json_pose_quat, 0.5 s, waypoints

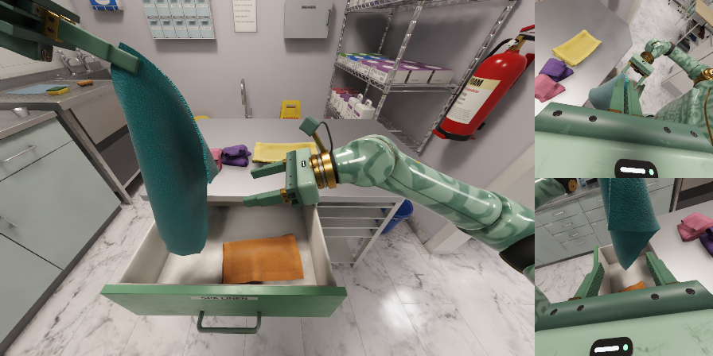R 491 26 979, 9 93 -36, 100 -10 1, 71. L 517 191 1187, 21 -82 -53, -92 -35 18, 3. Base. Head 0 40. Camera 226 0 1222, 77 0 -64, 0 -100 0
{"right": {"position": [0.491, 0.026, 0.979], "rotation": [0.377, -0.611, -0.556, -0.419], "gripper": 0.071}, "left": {"position": [0.517, 0.191, 1.187], "rotation": [0.338, 0.743, -0.461, 0.349], "gripper": 0.003}, "base": [0.000, 0.000, 0.000], "head": [0.000, 0.697]}

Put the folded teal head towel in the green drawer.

{"right": {"position": [0.497, 0.026, 0.989], "rotation": [0.377, -0.615, -0.544, -0.428]}, "left": {"position": [0.513, 0.188, 1.188], "rotation": [0.300, 0.786, -0.383, 0.382], "gripper": 0.001}}
